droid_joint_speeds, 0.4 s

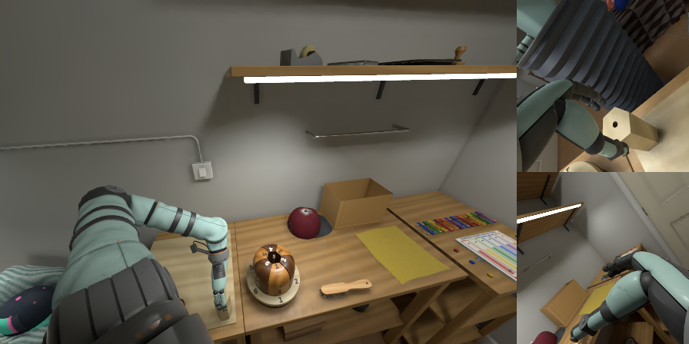R joints -33 25 9 127 120 -29 11, 319 -273 1076, 49 87 -2, 87 -49 6, 81, tips 13 -10 103, 18 89 104, 3 90 105. L joints -9 90 -31 117 132 -72 -91, 174 369 931, 1 0 -100, 48 88 0, 61, tips 12 -2 104, 18 -76 105, 3 -77 106. Torso joints 379. Base. Head 46 28. Camera 63 67 1538, 60 64 -48, 72 -69 -1

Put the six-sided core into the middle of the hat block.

[0.00, 0.00, 0.00, 0.00, 0.00, 0.00, 0.00, 0.00, 0.000, 0.000, 0.000, 0.000, 0.000, 0.000, 0.000, 0.000, 0.000, 0.06, -0.16, -0.08, -0.12, -0.07, -0.06, 0.00, 0.24, 0.000, 0.000, 0.000, 0.000, 0.000, 0.000, 0.000, 0.000, 0.000, 0.000, 0.000, 0.000, 0.000, 0.00, 0.00]
